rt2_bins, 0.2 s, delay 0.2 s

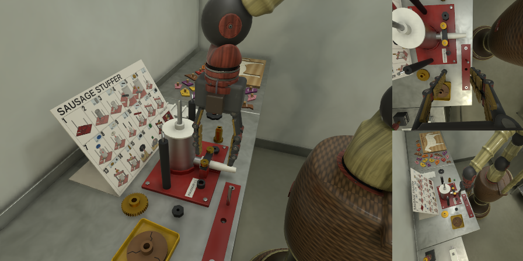R 373 250 212, 0 -1 -100, -96 -27 0, 67. Camera 185 618 560, 45 -68 -58, -83 -56 2

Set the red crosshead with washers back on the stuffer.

0 115 134 96 128 128 128 125
